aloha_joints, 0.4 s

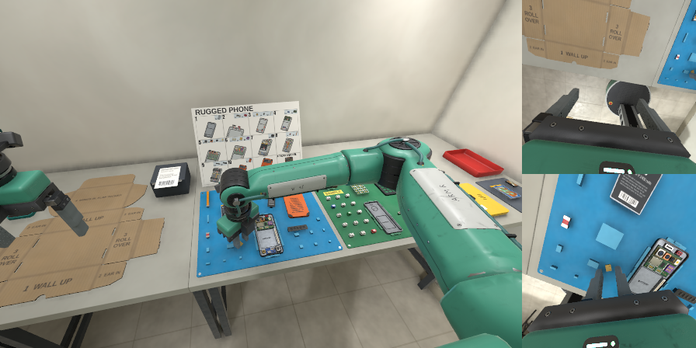R joints 87 24 -97 109 -96 83 49, 493 -26 24, 0 0 -100, 60 -80 0, 23. L joints 104 69 -82 125 -73 104 -122, 432 324 236, 0 0 -100, 0 -100 0, 110. Torso joints 601. Base. Camera 139 -15 550, 77 -15 -62, -19 -98 0
[1.818, 1.209, -1.429, 2.186, -1.279, 1.819, -2.121, 1.00, 1.511, 0.413, -1.700, 1.906, -1.680, 1.443, 0.855, 0.21, 0.601, 0.000, 0.000, 0.000]

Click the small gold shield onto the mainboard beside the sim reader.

[1.817, 1.209, -1.430, 2.186, -1.279, 1.819, -2.121, 1.00, 1.508, 0.413, -1.701, 1.904, -1.682, 1.442, 0.862, 0.15, 0.601, 0.000, 0.000, 0.000]
